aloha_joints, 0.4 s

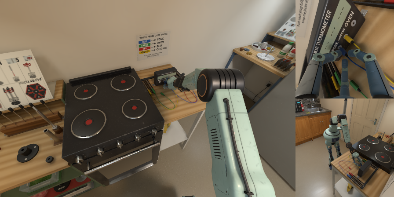R joints 6 52 76 111 20 55, 775 -14 50, 77 22 -60, -57 -16 -80, 20, tips 0 -18 146, 16 9 147, -16 9 147. Torso joints 278. Base. Camera 52 203 668, 68 -6 -73, -9 -100 0
[0.113, 0.903, 1.332, 1.933, 0.342, 0.961, 0.14, 0.000, -0.018, 0.146, 0.016, 0.009, 0.147, -0.016, 0.009, 0.147, 0.278, 0.000, 0.000, 0.000]

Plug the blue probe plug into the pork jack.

[0.113, 0.903, 1.332, 1.931, 0.342, 0.962, 0.04, 0.000, -0.011, 0.146, 0.009, 0.006, 0.147, -0.009, 0.005, 0.147, 0.278, 0.000, 0.000, 0.000]
